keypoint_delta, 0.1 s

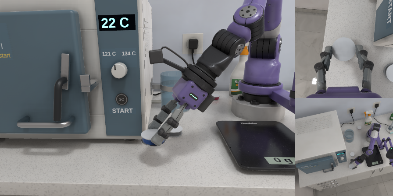R 12 189 398, -63 78 -6, -9 1 100, 46. Camera 259, -1 29 96, 100 3 0

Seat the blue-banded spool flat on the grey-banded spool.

R526498541497502515505502507
